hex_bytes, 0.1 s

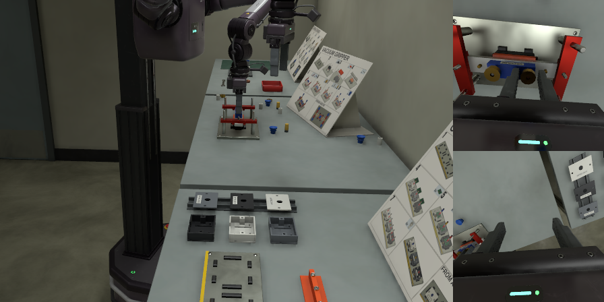R 147 235 1243, 0 100 0, -37 0 -93, 79. L 53 455 1618, 0 100 0, -2 0 -100, 31. Base. Camera 1390, 1 36 93, 100 -2 0

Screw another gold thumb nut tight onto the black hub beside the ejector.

80080080080080080048180180180080C7F554BB79800800800
